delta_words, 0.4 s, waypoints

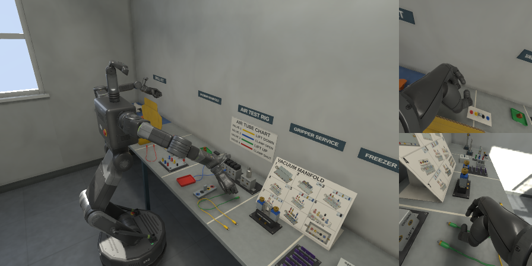R 227 853 1065, 41 89 20, 43 0 -90, 11, tips 17 28 106, 18 66 108, 6 43 74, -10 40 66, -22 39 60. L -335 553 1964, 71 64 -31, -40 1 -92, 7, tips 18 -31 107, 18 -63 108, 6 -43 74, -10 -41 66, -21 -39 60. Base. Camera 924, 1 41 91, 100 -3 0

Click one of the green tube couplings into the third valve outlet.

R left 1 down 10 tipaway 0 open 1t500499500i500500499m500500500r500500500l500500500 L right 0 tipaway 0 open 1t500500500i500500500m500500500r500500500l500500500 B500500500
